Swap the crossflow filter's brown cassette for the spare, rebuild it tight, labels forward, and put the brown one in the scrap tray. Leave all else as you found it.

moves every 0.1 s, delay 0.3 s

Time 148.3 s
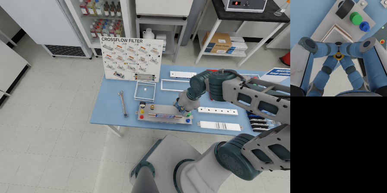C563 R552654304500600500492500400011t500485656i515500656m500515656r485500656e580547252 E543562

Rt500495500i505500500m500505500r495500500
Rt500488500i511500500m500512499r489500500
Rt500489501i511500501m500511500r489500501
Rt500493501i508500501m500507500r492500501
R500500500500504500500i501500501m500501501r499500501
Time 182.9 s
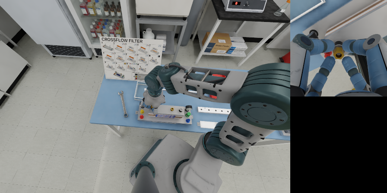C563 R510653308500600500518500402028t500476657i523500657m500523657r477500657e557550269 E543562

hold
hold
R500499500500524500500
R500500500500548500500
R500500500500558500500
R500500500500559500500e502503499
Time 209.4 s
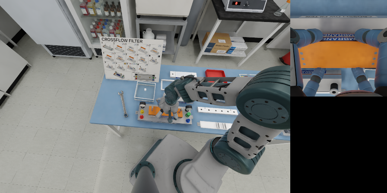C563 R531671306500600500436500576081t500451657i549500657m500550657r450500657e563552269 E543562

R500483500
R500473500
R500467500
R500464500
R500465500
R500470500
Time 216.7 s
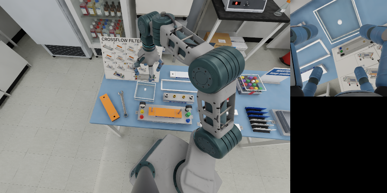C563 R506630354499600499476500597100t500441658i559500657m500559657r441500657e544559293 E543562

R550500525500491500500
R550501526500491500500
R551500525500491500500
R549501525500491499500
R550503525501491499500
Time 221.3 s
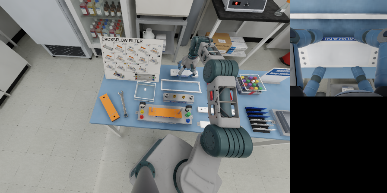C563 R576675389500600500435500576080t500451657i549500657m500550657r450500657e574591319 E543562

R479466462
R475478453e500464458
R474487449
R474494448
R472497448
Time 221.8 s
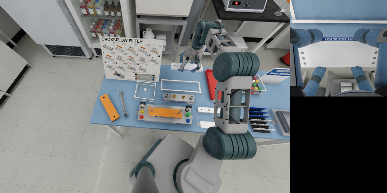C563 R570650379500600500435500576080t500451657i549500657m500550657r450500657e573573307 E543562

R471499448
R471500448
R472500448
R472500448
R472500447
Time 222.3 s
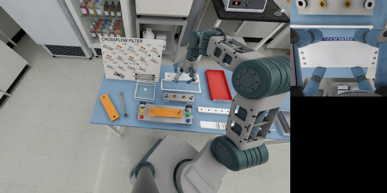C563 R556646352500600501435500576080t500451657i549500657m500550657r450500657e572558285 E543562

R472500448
R472499449
R473499451
R478500460
R484500471
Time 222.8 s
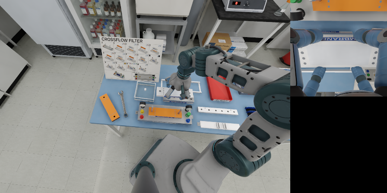C563 R540646322500600501435500576080t500451657i549500657m500550657r450500657e572549263 E543562

R491500485
R497500495499500500500
hold
hold
R500504501
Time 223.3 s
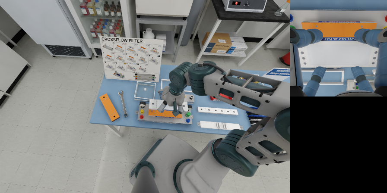C563 R531646306500600500435500576080t500451657i549500657m500550657r450500657e573547257 E543562

R500509500500501500500
R500511500
R500511500
R500515500
R500520500
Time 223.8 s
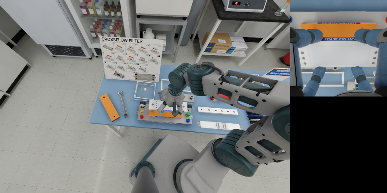C563 R531648306500600500436500576080t500451657i549500657m500550657r450500657e572547258 E543562

R500526500
R500529500
R500529500
R500527500e490510510
R500520499e493509507
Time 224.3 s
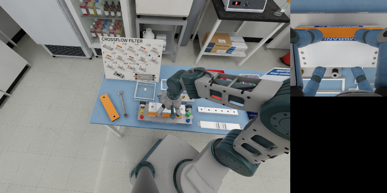C563 R531658306500600500436500577080t500451657i549500657m500549657r450500657e569549262 E543562

R500512499e495506505
R500505500e497501504
R500501500e500500500
hold
hold
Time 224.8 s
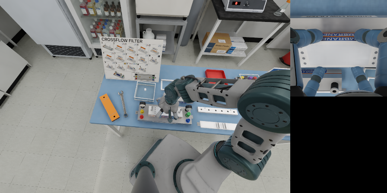C563 R531670306500600500436500577080t500451657i549500657m500549657r450500657e564553268 E543562

R500500500t500507499i488500498m500487497r513500497
Rt500502499i496500499m500496499r504500499
Rt500499500i501500500m500501500r499500500
Rt500497500i503500500m500503500r497500500
Rt500495500i505500500m500505500r495500500
Rt500493500i507500500m500507500r493500500
Ri507500500m500506500r494500500
Rt500497501i504500500m500503500r497500500
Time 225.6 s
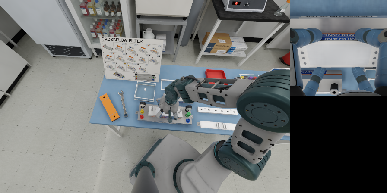C563 R531671306500600500436500577083t500449657i551500657m500551657r449500657e564553268 E543562

R500498500i501500500
R498487500500501500500
R493474501500502500500t500498500i502500500m500502500r498500500
R478468503500506500500
R462471506500510500500
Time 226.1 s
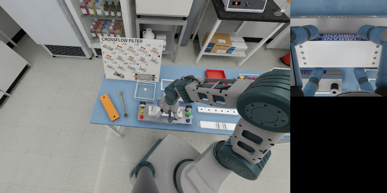C563 R531670306500600500436500577097t500442657i558500657m500557657r442500657e564553268 E543562

R450482508499514500500
R444493509499516500500
R442499508500516500500
R441500508500516500500
R442500508500516501500
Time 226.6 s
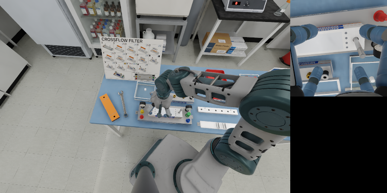C563 R517657308500600500447500585100t500440657i559500657m500559657r441500657e561551267 E543562

R442500509500516501500
R442500508501515500500
R442500508501515500500
R442500508501516501500
R442501509500516501500
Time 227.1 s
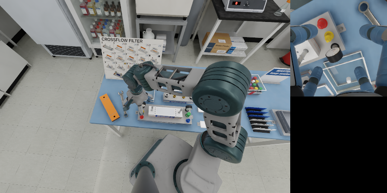C563 R486657313500600499475501597100t500440657i559500657m500559657r441500657e539558278 E543562

R442504508500516501500
R444510508501515501500
R451521507501513501500
R460531505501511500500
R476534503501507500500
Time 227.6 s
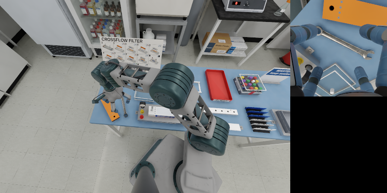C563 R455657317500600499504501600100t500440657i560500657m500559657r441500657e514568285 E543562

R491528502
R501516502
R502506500500500501500
hold
hold
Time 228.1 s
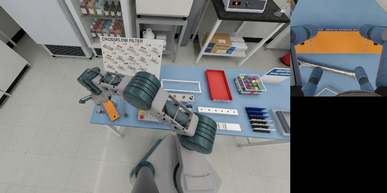C563 R437671319501600500521500598100t500440657i560500657m500559657r441500657e497580289 E543562

R500499500
hold
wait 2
R500511500
R500521499e497512502
R499523499e498512501
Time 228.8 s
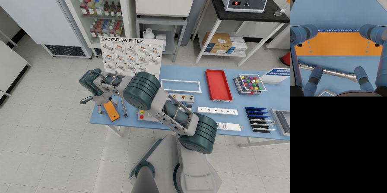C563 R437673320500600500521500598100t500440657i560500657m500559657r441500657e497580289 E543562

R500517500e497511502
R500510500
hold
hold
R501499500
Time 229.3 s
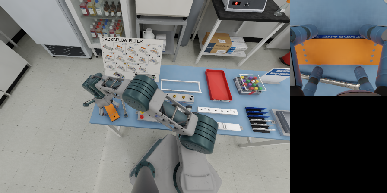C563 R437681319500600500521500598100t500440657i560500657m500559657r441500657e495585290 E543562

hold
hold
Rt500512500i488500500m500488500r512500500
Rt500503500i496500500m500496500r504500500
Rt500503500i496500500m500496500r504500500
Rt500505500i495500500m500495500r505500500
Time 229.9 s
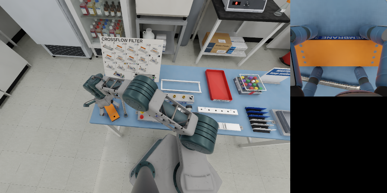C563 R437682319500600500521500598100t500441657i559500657m500559657r441500657e496586290 E543562

Rt500505500i495500500m500495500r505500500
Rt500505500i495500500m500495500r505500500
Rt500502500i498500500m500497500r503500500
Ri497500500
hold
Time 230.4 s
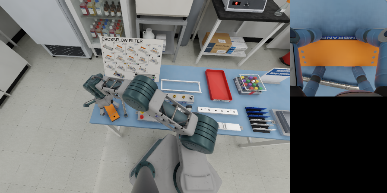C563 R437682319500600500521500598084t500449658i551500657m500551658r449500658e496586290 E543562

hold
R500491500
R500479500
R500463500
R502452500500499500500
R510448499500497500500
R521451497500495500500
R535462495500491500500
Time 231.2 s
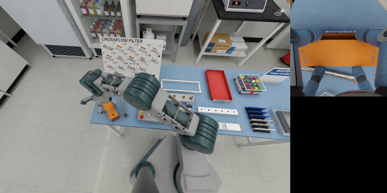C563 R437671319500600500521500598083t500449658i551500658m500551658r449500658e497582289 E543562

R548474494500487500500
R555485493500485499500
R557492492499485499500
R556497491499484499500
R557499491500484499500
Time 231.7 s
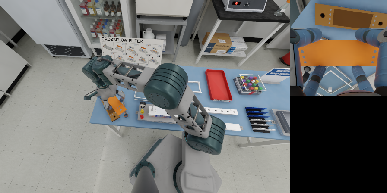C563 R454651317499600500505500600083t500449658i551500658m500551658r449500658e513567285 E543562

R558500491500484500500
R557500492499484500500
R557500493499484499500
R557500492500485499500
R557500491500485499500
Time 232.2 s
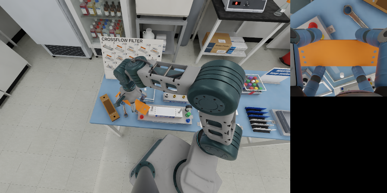C563 R484649313499600500475499597083t500449658i551500658m500551658r449500658e538556277 E543562

R557500492500484499500
R556500493499484499500
R553500492499486499500
R543500493500489500500
R530500496500491500500
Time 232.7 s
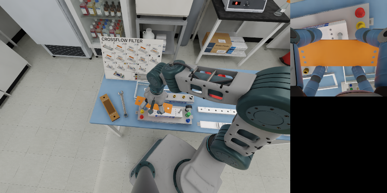C563 R514650309499600501448499586083t500449658i551500658m500551658r449500658e560550267 E543562

R516500498
hold
hold
R499499500500500499500
hold
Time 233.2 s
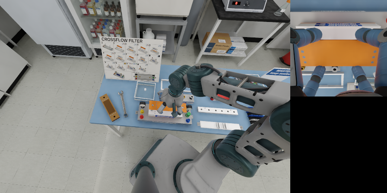C563 R531650306499600500435499576083t500449658i551500658m500551658r449500658e572548259 E543562

hold
R500505500
R500510500
R500511500
R500511500
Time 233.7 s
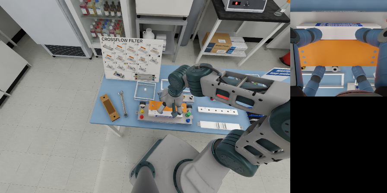C563 R531650306500600500435500576083t500449658i551500658m500551658r449500658e572548259 E543562

R500514500
R500518500
R500520500
R500521499
R500521500
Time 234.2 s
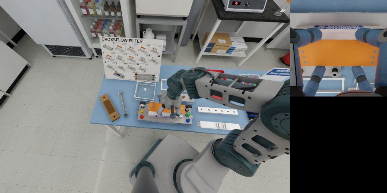C563 R531657306500600500435500576083t500449658i551500658m500551658r449500658e570549261 E543562

R500519500
R500515500e494507506
R500511500
R500506499
R500502500
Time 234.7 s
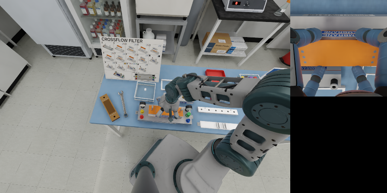C563 R531668306500600500435500576083t500449658i551500658m500551658r449500658e565551267 E543562

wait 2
Rt500501500i499500500m500498500r501500500
Rt500499500i501500500m500499500r501500500
Rt500498500i502500500m500502500r498500500
Rt500496500i504500500m500505500r495500500
Rt500494500i506500500m500507500r493500500
hold
Rm500503500r497500500
Ri501500500
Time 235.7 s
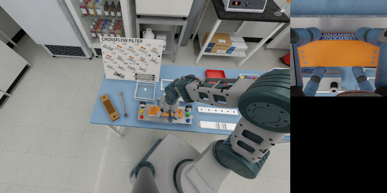C563 R531670306500600500435500576087t500447658i553500658m500553658r447500658e564553268 E543562

R500493500
R500481501
R503467503
R508456507
R515455516t500498500i502500500m500502500r498500500
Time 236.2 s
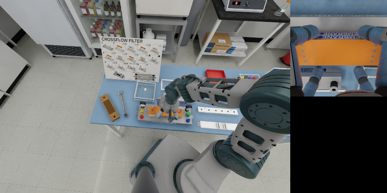C563 R531668306500600500435500576097t500442658i557500658m500558658r442500658e565552267 E543562

R524461526
R531474533
R536488538
R537502539
R536514538
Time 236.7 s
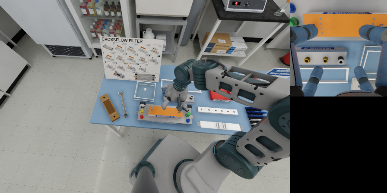C563 R539647314499600500435499576099t500441658i559500658m500559658r441500658e573548260 E543562

R531527532
R522540523
R513543513
R505535505
R502522501
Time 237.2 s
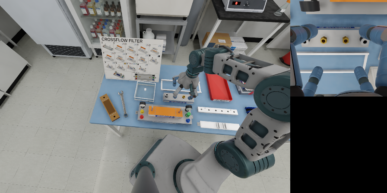C563 R556653333499600499435500576100t500440658i559500658m500559658r441500658e575552271 E543562

R500510499
hold
hold
hold
hold
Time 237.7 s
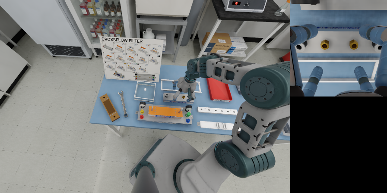C563 R559666335500600500435500576100t500440658i559500658m500559658r441500658e574557280 E543562

R499511501500501500500
R498522502e497512512
R498531502
R500533500
R500527500
R500519500
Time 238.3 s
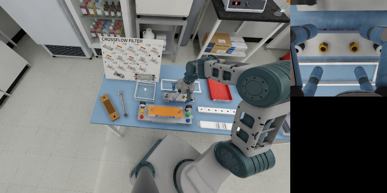C563 R558671336500600500436500577100t500440658i559500658m500559658r441500658e574559282 E543562

R500509499
hold
hold
R500500500
Rt500506500i494500500m500494500r506500500
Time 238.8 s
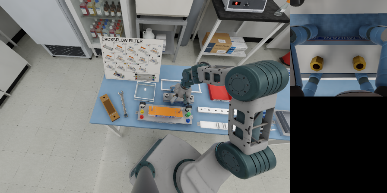C563 R558683336500600500436500577100t500440658i559500658m500559658r441500658e572565288 E543562

Rt500512500i488500500m500488500r512500500
Rt500512500i488500500m500488500r512500500
Rt500512500i488500500m500488500r512500500
Rt500506498i491500498m500491498r509500498
Rt500519494i470500491m500470491r530500491
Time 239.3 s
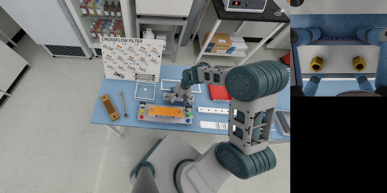C563 R558683336500600500436500577085t500448658i552500658m500552658r448500658e572565288 E543562

Rt500532488i453500479m500453479r547500479
Rt500536486i448500475m500448475r552500475
hold
Rt500534487
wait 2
R500490501
R500478501
R500460500
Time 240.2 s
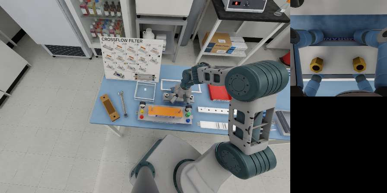C563 R558683335500600500436500577077t500452656i548500657m500548657r452500657e572565288 E543562

R499441499
R497435497
R494438494
R485448483
R475457473
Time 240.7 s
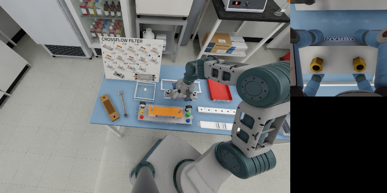C563 R558666335500600500436500577077t500452656i548500657m500548657r452500657e574559281 E543562

R467470464
R463482460
R462491459
R463496460
R470497467
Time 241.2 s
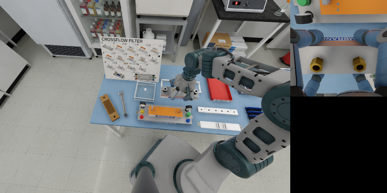C563 R547646323500600500436500577077t500452656i548500657m500548657r452500657e575550265 E543562

R479496477
R490495489
hold
R500495500
hold
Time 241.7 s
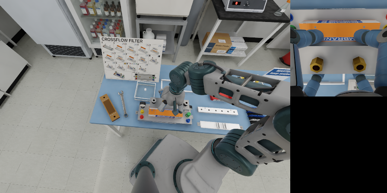C563 R531646306500600500436500577077t500452656i548500657m500548657r452500657e573547257 E543562

hold
hold
R500501498
R499506498
R500508498
R500507499
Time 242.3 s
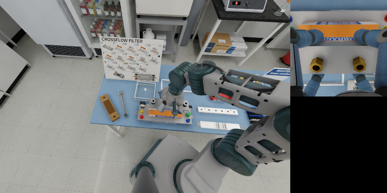C563 R531646306500600500436500577077t500452656i548500657m500548657r452500657e573547257 E543562

R501513499
R500519499
R500524499
R500525499e489509511
R500518499
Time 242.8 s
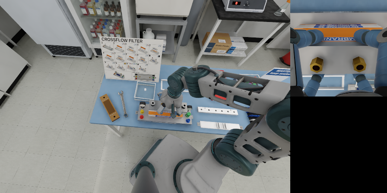C563 R531653306500600500436500577077t500452656i548500657m500548657r452500657e571548260 E543562

R500509499
R500501499
hold
hold
hold
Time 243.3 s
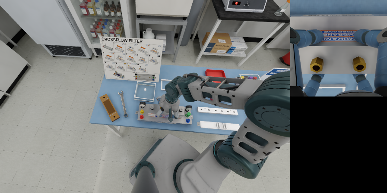C563 R531666306500600500436500577077t500452656i548500657m500548657r452500657e566551266 E543562

R500500499t500526491i460500484m500460484r540500484
Rt500509498i486500497m500486497r515500497
R500500499t500499500i501500500m500501500r499500500
Rt500497500i503500500m500503500r497500500
Rt500496500i504500500m500504500r496500500
Rt500492501i508500500m500509500r492500500
Rt500491501i508500500m500509500r492500500
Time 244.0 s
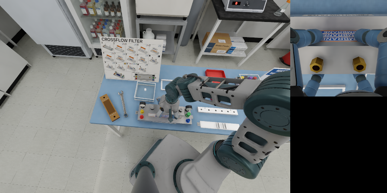C563 R531666306500600500436500577081t500450657i550500657m500550657r450500657e566551266 E543562

Rt500495501i506500500r493500500
R500498500t500499500i502500500m500501500r498500500
R500489500t500501500r501500500
R500477500i499500500
R501465500t500501500
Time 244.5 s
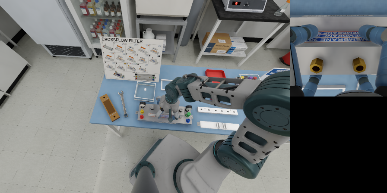C563 R531666306500600500436500577099t500441658i558500657m500559657r441500657e565552266 E543562

R501458500500497500500t500506500i494500500m500494500r506500500
R503464500500482500500t500512500i488500500m500488500r512500500
R506476500500465499500t500512500i488500500m500488500r512500500
R509488500500454499500t500512500i488500500m500488500r512500500
R509495500500450500500t500512500i488500500m500488500r512500500
